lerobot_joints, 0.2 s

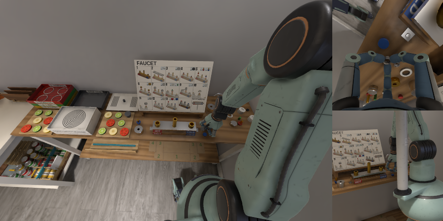R joints 15 23 134 6 17 -19, 320 -95 28, 0 0 -100, 100 -3 0, 14, tips 0 -16 132, 13 7 132, -13 7 132. Torso joints 289. Base. Camera 43 201 689, 56 -6 -83, -12 -99 0
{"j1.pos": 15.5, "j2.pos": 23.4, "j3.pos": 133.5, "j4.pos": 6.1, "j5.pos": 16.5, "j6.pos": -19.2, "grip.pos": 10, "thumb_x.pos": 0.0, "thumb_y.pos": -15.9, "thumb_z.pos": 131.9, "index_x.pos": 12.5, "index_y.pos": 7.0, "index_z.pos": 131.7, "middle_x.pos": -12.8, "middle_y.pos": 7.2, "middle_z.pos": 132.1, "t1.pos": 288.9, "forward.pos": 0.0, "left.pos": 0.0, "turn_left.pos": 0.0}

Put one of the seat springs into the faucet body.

{"j1.pos": 12.0, "j2.pos": 18.5, "j3.pos": 133.4, "j4.pos": 3.7, "j5.pos": 21.6, "j6.pos": -13.4, "grip.pos": 0, "thumb_x.pos": 0.0, "thumb_y.pos": -14.0, "thumb_z.pos": 130.7, "index_x.pos": 8.1, "index_y.pos": 4.3, "index_z.pos": 129.2, "middle_x.pos": -8.1, "middle_y.pos": 5.4, "middle_z.pos": 129.5, "t1.pos": 289.0, "forward.pos": -0.1, "left.pos": 0.0, "turn_left.pos": 0.0}
